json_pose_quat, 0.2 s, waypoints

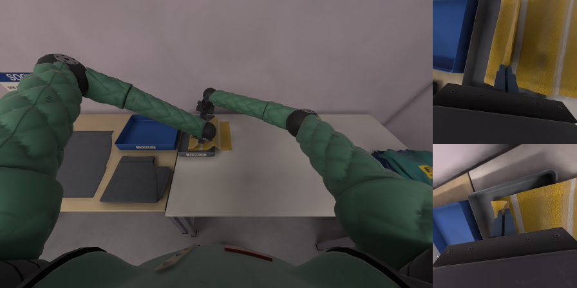R 955 104 86, 24 33 -91, 0 -94 -34, 3. L 747 104 84, 53 29 -79, 0 -94 -34, 2. Base. Head 0 49. Camera 146 1 729, 65 0 -76, 0 -100 0
{"right": {"position": [0.955, 0.104, 0.086], "rotation": [0.172, -0.977, 0.023, -0.121], "gripper": 0.003}, "left": {"position": [0.747, 0.104, 0.084], "rotation": [0.168, -0.946, 0.051, -0.273], "gripper": 0.002}, "base": [0.000, 0.000, 0.000], "head": [0.000, 0.850]}

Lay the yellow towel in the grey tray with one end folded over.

{"right": {"position": [0.955, 0.084, 0.066], "rotation": [0.216, -0.968, 0.029, -0.121], "gripper": 0.000}, "left": {"position": [0.747, 0.084, 0.069], "rotation": [0.193, -0.944, 0.055, -0.262], "gripper": 0.000}, "base": [0.000, -0.001, 0.000], "head": [0.000, 0.847]}
